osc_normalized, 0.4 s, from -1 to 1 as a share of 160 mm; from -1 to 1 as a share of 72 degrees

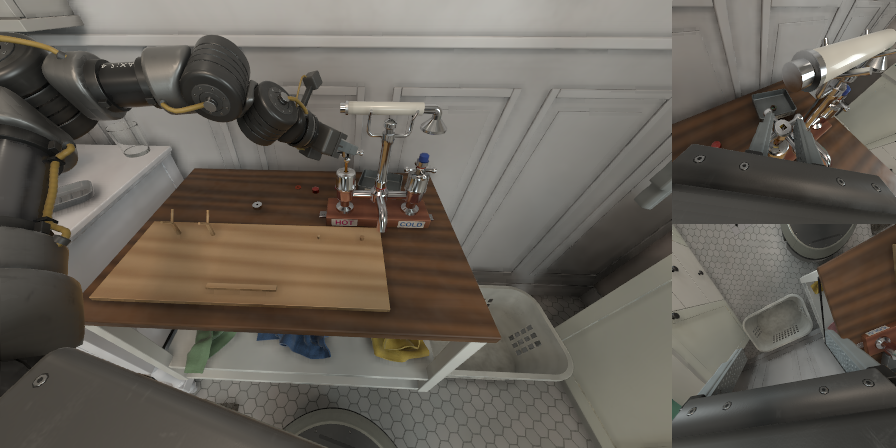R 472 -360 271, 0 0 -100, 0 100 0, 110. L 622 139 211, 72 -46 -53, -54 -84 0, 28. Base. Head 16 44. Camera 129 22 458, 69 20 -70, 27 -96 0

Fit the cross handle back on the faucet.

[0.000, 0.000, 0.000, 0.000, 0.000, 0.000, -1.00, 0.000, -0.003, -0.055, 0.000, 0.000, 0.000, 0.75, 0.000, 0.000, 0.000, 0.000, 0.000]
